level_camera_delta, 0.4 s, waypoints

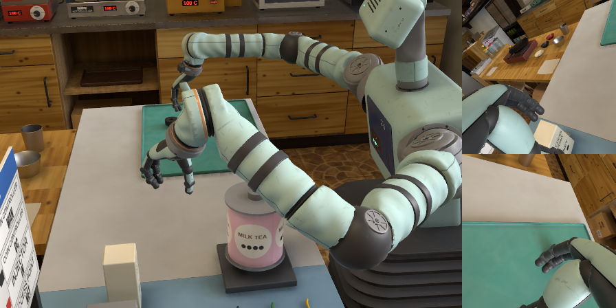R -152 662 1587, 17 94 -28, -70 32 64, 60, tips 13 3 104, 18 75 105, 3 75 105. L -109 496 839, 8 99 15, 89 0 -46, 50, tips 13 -8 105, 18 -71 106, 4 -70 106. Base. Camera 776, -1 46 89, 100 1 0

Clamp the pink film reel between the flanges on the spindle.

R457544608532488522499t500501500i500500500m500500500 L500499499500500500501t500500500i500500500m500500500
